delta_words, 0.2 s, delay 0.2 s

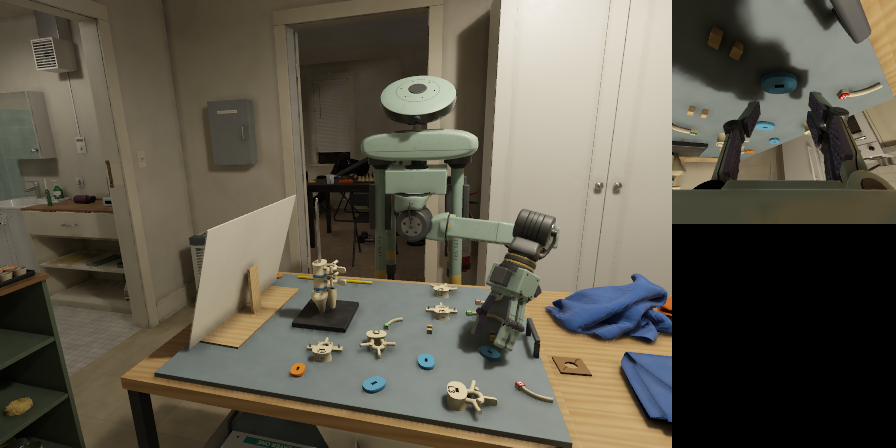R 308 432 728, -44 84 -30, 42 -10 -90, 61. Base. Camera 1355, -1 24 97, 100 4 0

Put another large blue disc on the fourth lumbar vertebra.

R down 27 away 4 cw 3
